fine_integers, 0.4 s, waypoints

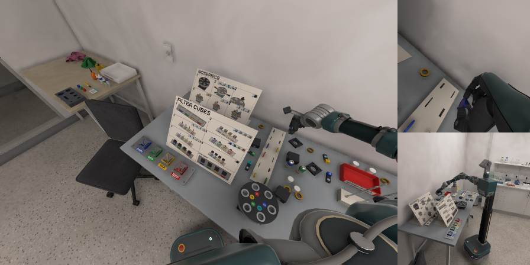R 459 -603 130, 1 0 -100, 75 -66 0, 11, tips 18 29 107, 18 64 109, 6 45 63, -10 42 56, -22 42 51. Base. Head -14 51. Camera 126 -25 680, 61 -15 -78, -24 -97 0
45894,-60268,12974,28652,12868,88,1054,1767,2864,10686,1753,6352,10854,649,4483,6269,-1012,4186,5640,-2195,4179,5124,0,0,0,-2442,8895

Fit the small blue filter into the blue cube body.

46246,-58768,23802,27748,14902,120,0,1771,3435,10412,1865,5634,10505,650,4440,6251,-1018,4192,5640,-2156,4168,5118,3,56,-4,-2440,8895
